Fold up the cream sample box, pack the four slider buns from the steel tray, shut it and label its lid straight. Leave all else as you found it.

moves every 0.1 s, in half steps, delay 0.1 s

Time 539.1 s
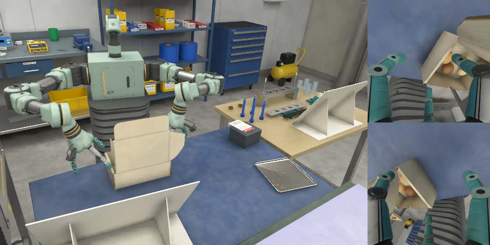C529 R422671475537591518423519560142t500418646i571540646m429541647e344621507 L492670510477597492492490401104t500560647i552470647m448470646e541623575

hold
hold
hold
hold
hold
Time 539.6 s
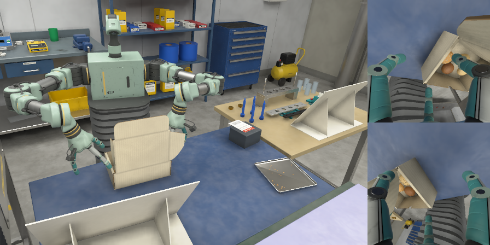C529 R422671475537591518423519560142t500418646i571540646m429541647e344621507 L492670510477597492492490401104t500560647i552470647m448470646e541623575

hold
hold
hold
hold
hold
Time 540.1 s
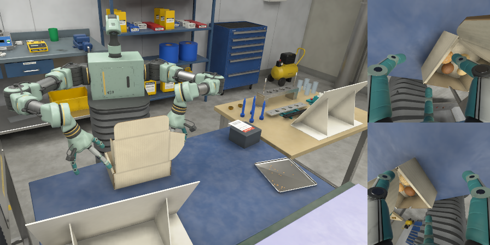C529 R422671475537591518423519560142t500418646i571540646m429541647e344621507 L492670510477597492492490401104t500560647i552470647m448470646e541623575

hold
hold
hold
R499500502 L516490522t500493499i495503499m506504500
R501502503 L532484537t500488499i491506499m511506500
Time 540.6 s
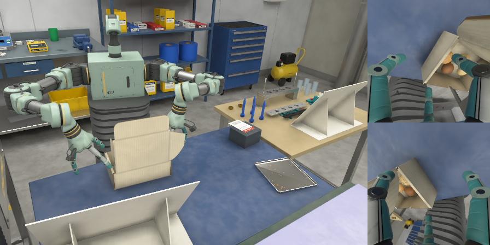C529 R422671475537591518423519560142t500418646i571540646m429541647e344621507 L492670511477597492492490401104t500560647i552470647m448470646e542623575

R504504501 L544480547499498502500t500489500i491506500
R505504504 L543480545497496501500t500495500i492505500m509505500
R506504502 L538482533497488503500t500505500i497501500m502501500
R504504501 L531482520494480505500t500503500i499500500
R504504501500498500500 L527482506491466508500t500498500
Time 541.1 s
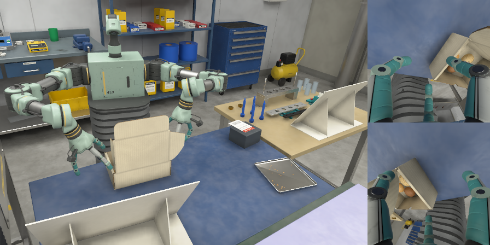C529 R423672475537591518423519560142t500418646i571540646m429541647e345621507 L500666518477597490496489401082t500552646i541476646m459476646e548622585

R502504501 L526482496489456509500
R503504503 L524484489486450510500
R503504503 L524484484486448512500
R503504503 L521486481486446512500
R501504503 L521486479486444512500
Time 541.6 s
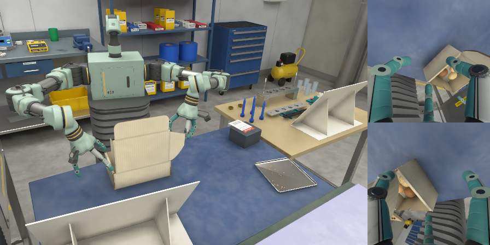C529 R424673475536591518422519560142t500418646i571540646m429541647e346622506 L505664516476594475527482405080t500548647i542476647m459476646e551626592

R501504503 L518486476486448512500
R501504503 L517486472486452510500
R501506503 L512490468489464507500
R501506503 L509492463492472506500
R501506503 L504494453
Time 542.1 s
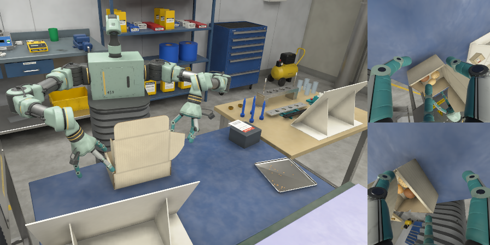C529 R425675475536591518422519559142t500418646i571540646m429541647e346623506 L509662510480589460557477421080t500548647i542476647m459476646e552629593

R499506502 L500494446497490501500
R499510502 L490496453
R499514504 L475496465
R499518504 L465498479
R499518504 L461498484
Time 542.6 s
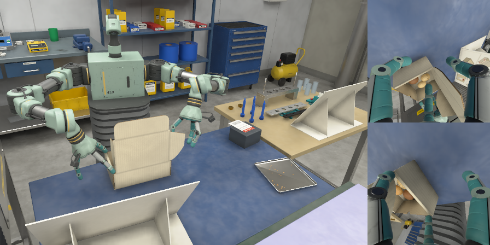C529 R425677475536591518422519559142t500418646i571540646m429541647e346624506 L508661500481589457562477425080t500548647i542476647m459476646e549628586

R497520503t500501501 L459498485
R499524502 L461498484
R499524502t500503502 L471498487
Rm504501502
Rt500506503m506501503
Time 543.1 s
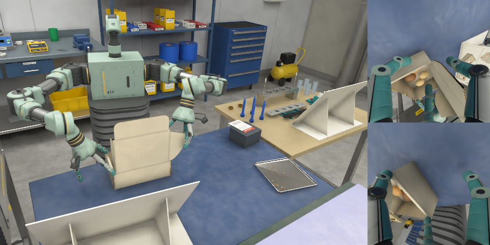C529 R425679475538591519422520560142t500414645i571540646m425541645e346626506 L501661497482588457562477425080t500548647i542476647m459476646e546628581

Rt500508503m508501503
Rm509500503
Rt500509503m510500503
R498518506t500509503m510500503 L499498502
Rt500509503m511500503
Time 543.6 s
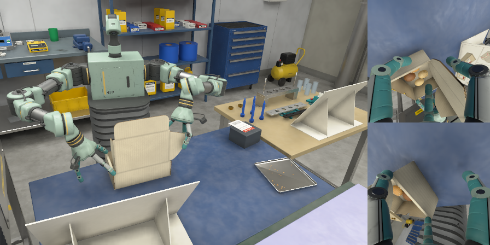C529 R425679475539590519423521560142t500416645i571540646m425541645e346626506 L500661497482588457562477425080t500548647i542476647m459476646e545628581

Rt500510504m511500504
Rm512500504
Rt500511504m513499505
hold
Rt500511504m514499505
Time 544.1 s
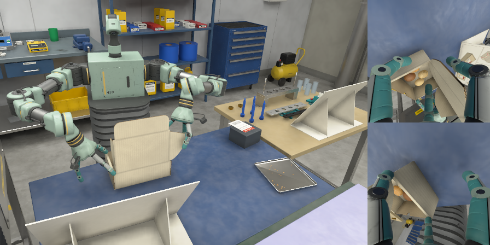C529 R425679475539590519423521560142t500416646i571540646m426542645e345626506 L500661497482588457562477425080t500548647i542476647m459476646e546628581

Rt500512504
Rm515498505
hold
Rt500512504m516497505
Rt500513504
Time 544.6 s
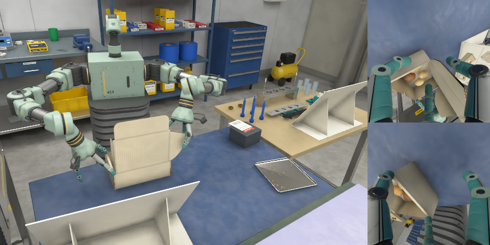C529 R425679475539590519423521560142t500417646i571540646m427542646e346626506 L500661497482588457562477425080t500548647i542476647m459476646e546628581

Rm517497505
hold
Rt500514504m517496505
Rm517496505
Rm518496505
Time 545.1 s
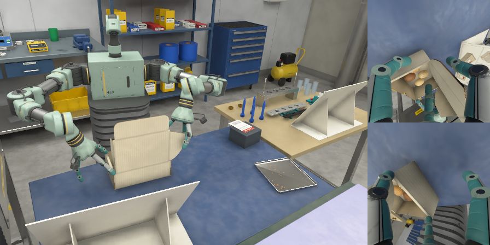C529 R425679475539590519423521560142t500417646i571540646m428542646e346626506 L500661497482588457562477425080t500548647i542476647m459476646e546628581

Rm518495505
hold
Rm518494505
Rt500514504m519494506
Rt500515504
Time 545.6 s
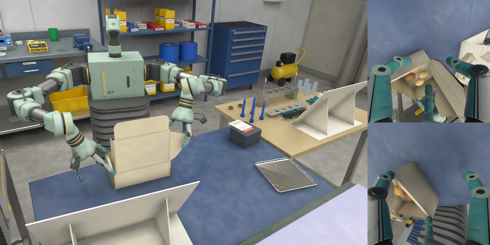C529 R425679475539590519423521560142t500417646i571540646m428542645e346626506 L500661497482588457562477425080t500548647i542476647m459476646e546628581

hold
Rm520493506
Rt500515504
Rm520492506
Rm521492506
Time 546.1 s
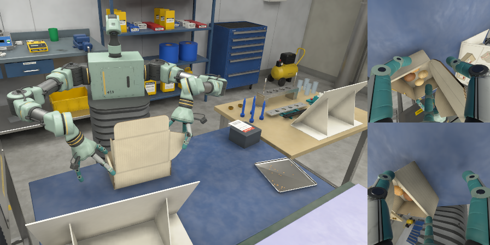C529 R425679475539590519423521560142t500418646i571540646m428543646e346626506 L500661497482588457562477425080t500548647i542476647m459476646e546628581

hold
Rt500516505m521491507
hold
Rm522491507
Rm522490507
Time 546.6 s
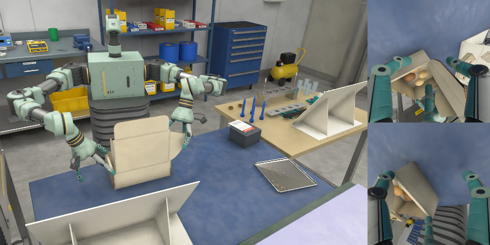C529 R425679475539590519423521560142t500418646i571540646m428542646e346626506 L500661497482588457562477425080t500548647i542476647m459476646e546628581

hold
hold
Rt500517505
Rm523490506
Rm523489506
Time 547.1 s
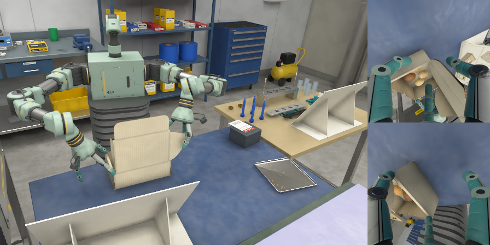C529 R425678475539590519423521560142t500418646i571540646m428542646e346626506 L500661497482588457562477425080t500548647i542476647m459476646e546628581

hold
hold
hold
Rt500518505m523488506
hold
